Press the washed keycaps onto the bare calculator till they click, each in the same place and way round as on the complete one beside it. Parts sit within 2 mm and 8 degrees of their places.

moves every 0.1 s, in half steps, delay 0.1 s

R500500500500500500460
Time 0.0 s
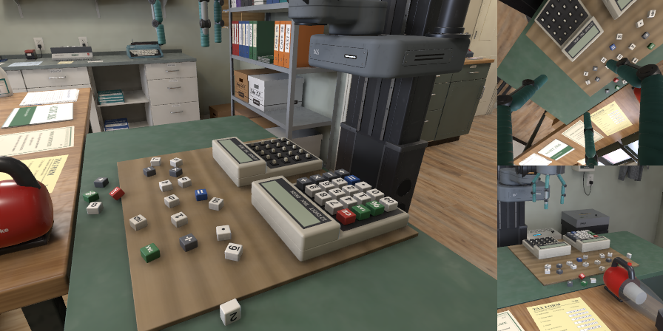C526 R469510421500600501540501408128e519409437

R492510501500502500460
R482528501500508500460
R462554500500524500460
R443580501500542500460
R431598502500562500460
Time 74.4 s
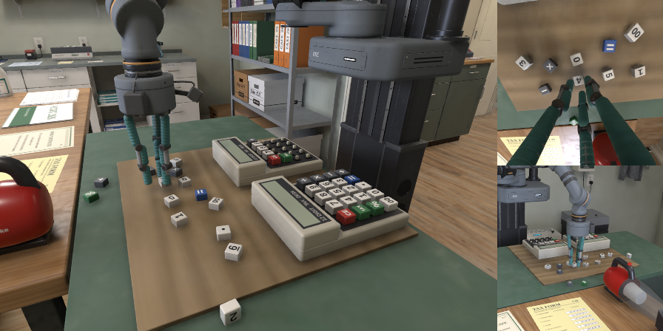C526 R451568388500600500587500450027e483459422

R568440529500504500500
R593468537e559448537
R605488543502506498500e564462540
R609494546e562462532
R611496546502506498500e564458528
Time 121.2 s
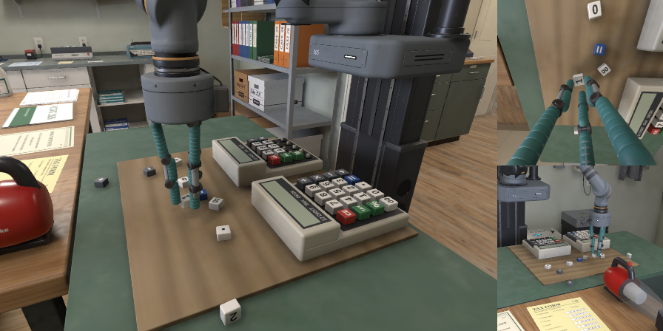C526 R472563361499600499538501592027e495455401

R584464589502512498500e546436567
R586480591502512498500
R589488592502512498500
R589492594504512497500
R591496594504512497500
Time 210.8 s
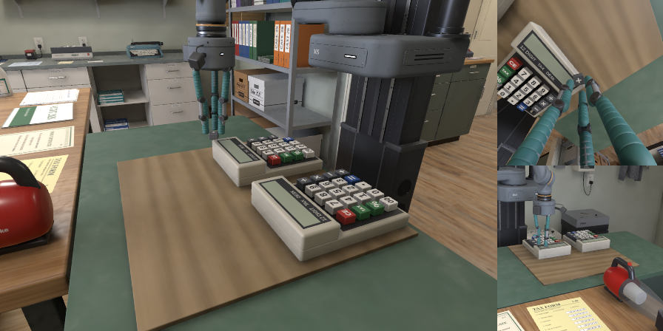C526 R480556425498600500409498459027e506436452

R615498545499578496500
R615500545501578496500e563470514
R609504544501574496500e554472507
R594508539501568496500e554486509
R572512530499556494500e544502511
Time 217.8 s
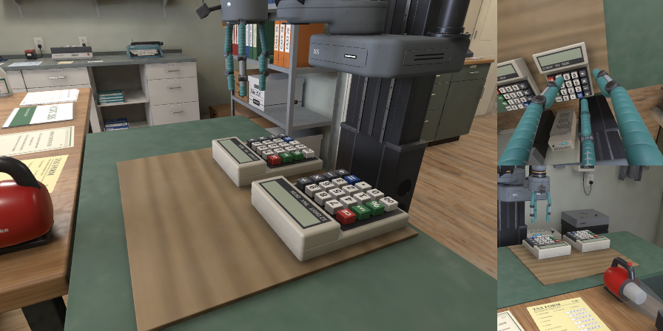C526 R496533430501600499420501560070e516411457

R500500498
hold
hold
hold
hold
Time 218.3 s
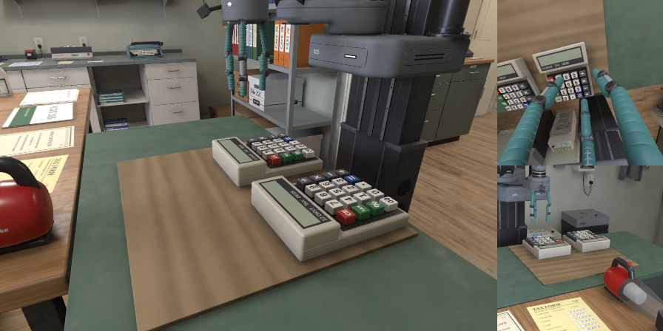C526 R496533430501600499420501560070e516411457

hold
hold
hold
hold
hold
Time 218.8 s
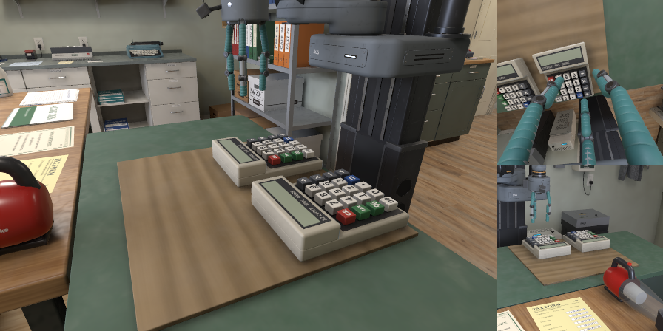C526 R496533430501600499420501560070e516411457

hold
hold
hold
hold
hold
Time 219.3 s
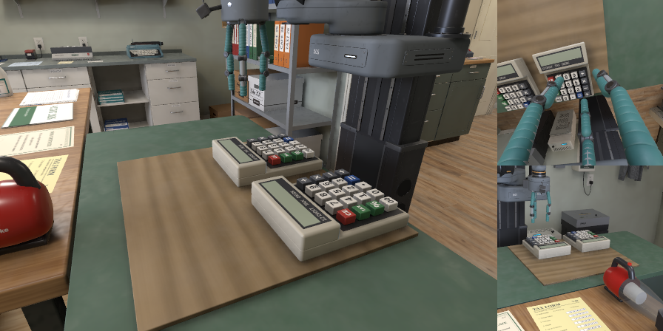C526 R496533430501600499420501560070e516411457

done
